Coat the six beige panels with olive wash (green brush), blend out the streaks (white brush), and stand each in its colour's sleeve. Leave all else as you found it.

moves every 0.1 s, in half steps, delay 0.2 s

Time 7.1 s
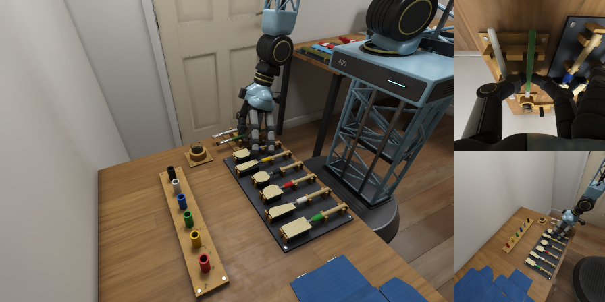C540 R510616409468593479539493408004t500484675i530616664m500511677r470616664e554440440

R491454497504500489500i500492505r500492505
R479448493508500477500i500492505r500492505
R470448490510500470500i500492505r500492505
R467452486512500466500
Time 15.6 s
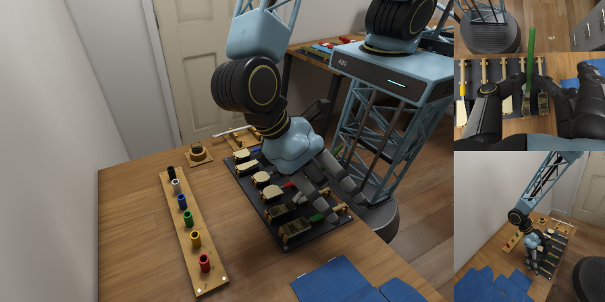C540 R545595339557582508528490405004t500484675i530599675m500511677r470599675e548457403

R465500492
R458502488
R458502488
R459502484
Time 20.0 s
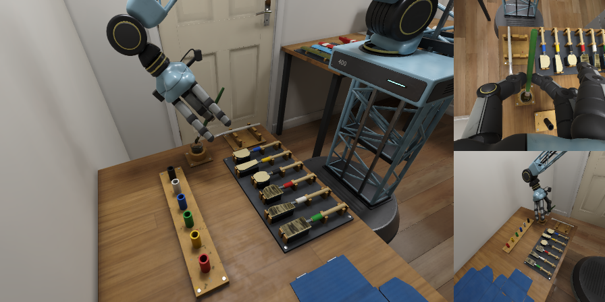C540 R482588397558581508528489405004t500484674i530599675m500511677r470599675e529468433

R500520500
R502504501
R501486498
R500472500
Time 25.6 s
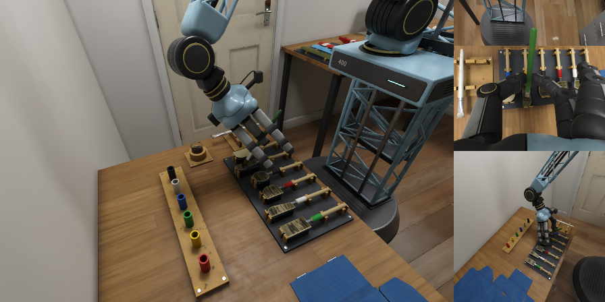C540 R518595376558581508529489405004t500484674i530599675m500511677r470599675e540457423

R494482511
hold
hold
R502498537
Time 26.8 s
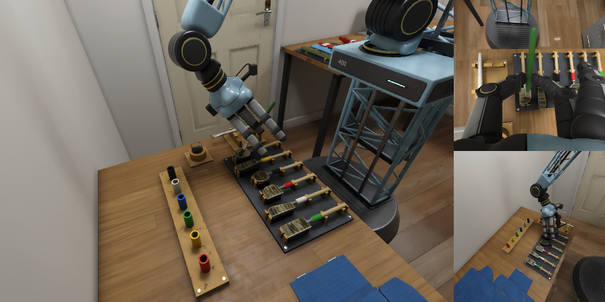C540 R519595389558581508529489405004t500484674i530599675m500511677r470599675e541454430

R494500530
R475500512
R465500492
R460500480
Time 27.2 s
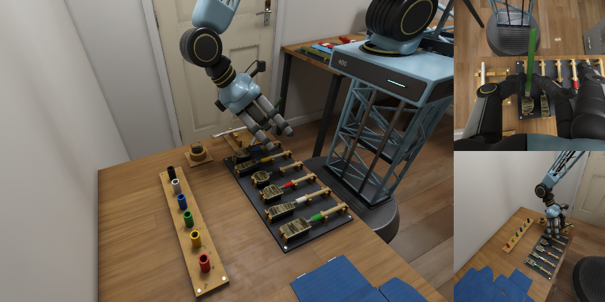C540 R522595394557581508529489405004t500484674i530599675m500511677r470599675e543451432

R465498480
R479488488
R491478497
R500482500
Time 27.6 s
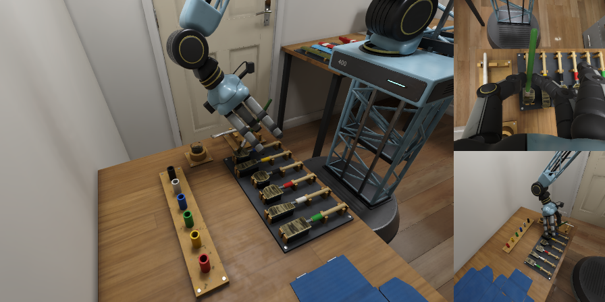C540 R515594391558581508529489405004t500484674i530599675m500511677r470599675e540455431

hold
R500500500
hold
hold
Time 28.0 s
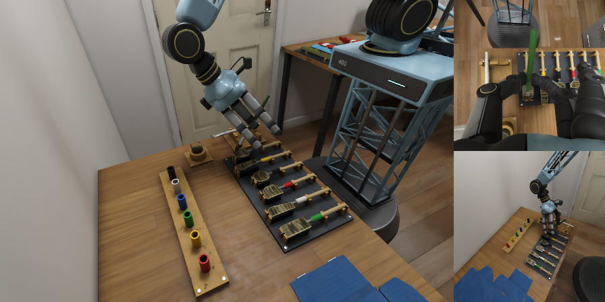C540 R514591391558581508529489405004t500484674i530599675m500511677r470599675e541453431

R499496504498500506500
R499492508496500511500
R502490518491500520500
R500498523487500527500
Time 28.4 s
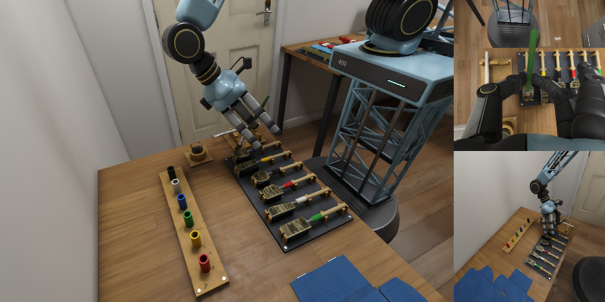C540 R513591391557582508529489405004t500484674i530599675m500511677r470599675e541453432

R500508530485500533500
R500520530483500537500
R500526530483500537500
R500528530483500537500
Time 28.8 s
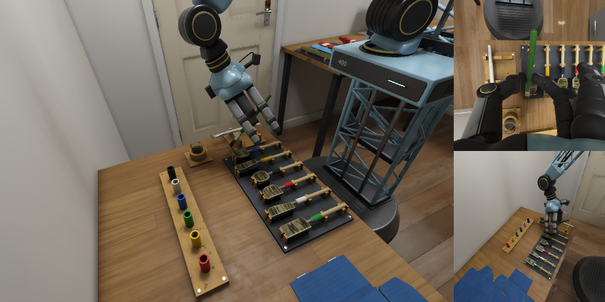C540 R513591395541591501531487406004t500484674i530599675m500511677r470599675e550443437

R500528530485500537500
R501528528485500537500
R502532526483500537500
R502534526484500535500
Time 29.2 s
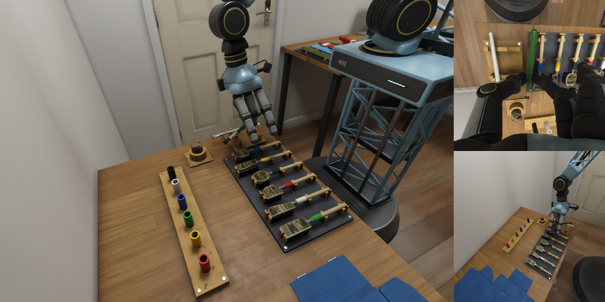C540 R513598401515598490535485408004t500484674i530599675m500511677r470599675e559436444

R502536524484500535500
R502536520484500535500
R502542520485500531500
R501546515490500524500t500517492m500477489
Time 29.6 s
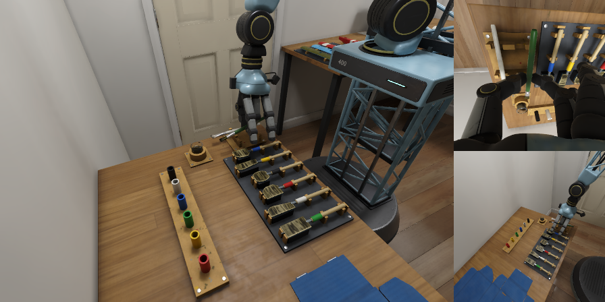C540 R512605407490597479539484409004t500484674i530599675m500511677r470599675e560435452

R502542507494500513500t500506498m500492497
R502530501t500499500m500499500
R500516500m500500499
Rm500500499
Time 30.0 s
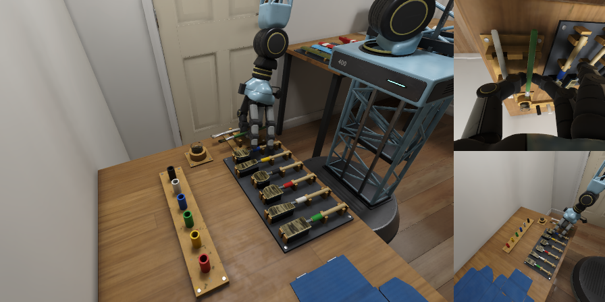C540 R512614409474592472541484410005t500484674i530599675m500512677r470599675e552441459

Rt500499499m500500499
Rt500497500m500502500
Rt500497500
Rt500498500
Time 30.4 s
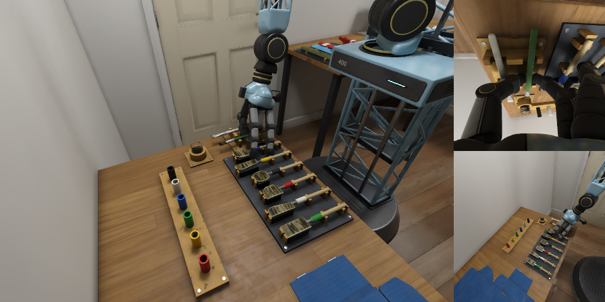C540 R512616409473592471541484410009t500482675i530599675m500514677r470599675e550443459

Rt500499500i500510494m500503500r500510494
Rt500499501i500518489r500518489
Ri500518487m500503501r500518487
R500496500i500512491r500512491
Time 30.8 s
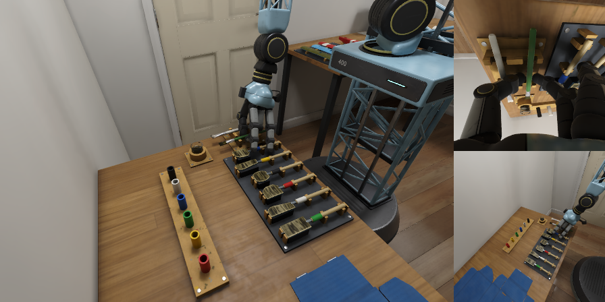C540 R512616409473592472541484410013t500480675i530601674m500516677r470601674e550443459

R499480504i500509492r500509492
R497464508t500499500i500507495m500502500r500507495
R494464511497502503500
R490476516494504506500
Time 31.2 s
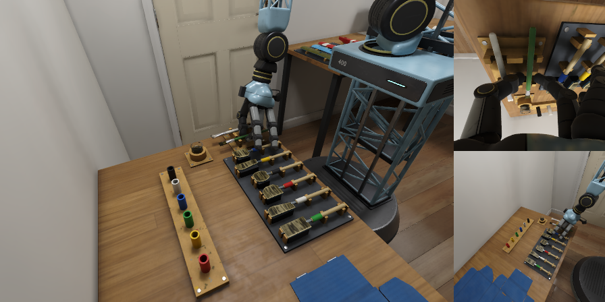C540 R512614410474592472541484410017t500479676i530620661m500519678r470620661e552441460

R480490533490506511500i500501499r500501499
R476498547487506514500e492520584
R479504542487506513500e489524576
R484506528490504509500e490522556
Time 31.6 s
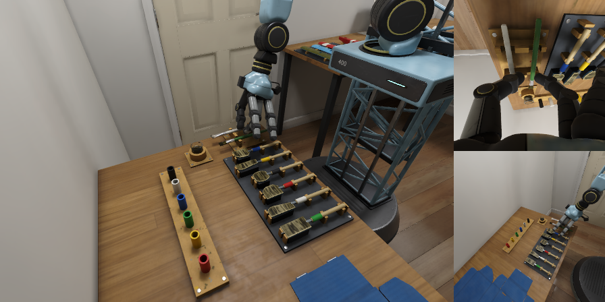C540 R509609414468590469540483410019t500478676i530624657m500520678r470624657e556439468

R491504514494502506500e492514529
Re497506509
hold
hold
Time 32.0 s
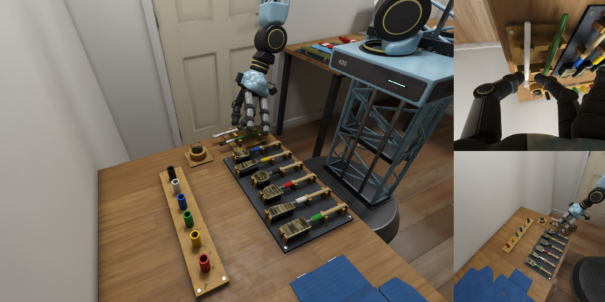C540 R506609420461585464538479410019t500478676i530625657m500520678r470625657e554443480

R500512500
R502524501t500501500m500498500
R500530500t500504500m500495500
R500526500m500495500
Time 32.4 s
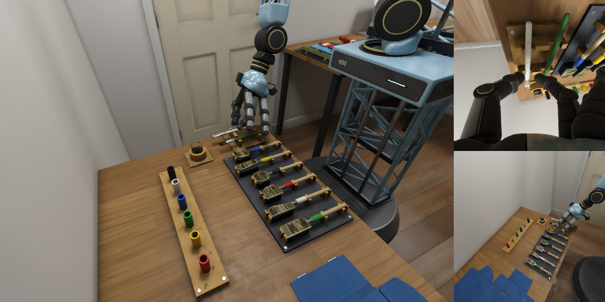C540 R506610420461585464539479410019t500478676i530625657m500520678r470625657e553444480

R502516501t500504500m500495500
Rt500504500m500495500
Rt500504500m500495500
Rt500499500m500498499
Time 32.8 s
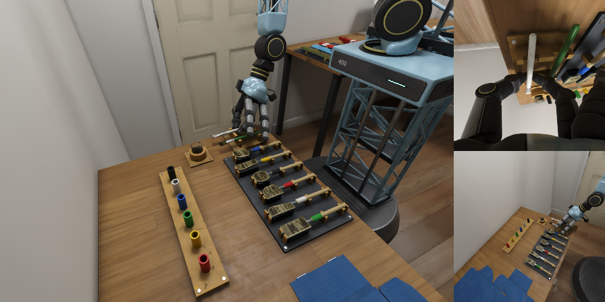C540 R506616420461585463539479410011t500481676i530625657m500515678r470625657e548448479

Rt500508497i500496503m500486494r500496503
Rt500516492i500493506m500474486r500493506
Rt500523489i500493506m500466481r500493506
Ri500492506r500492506
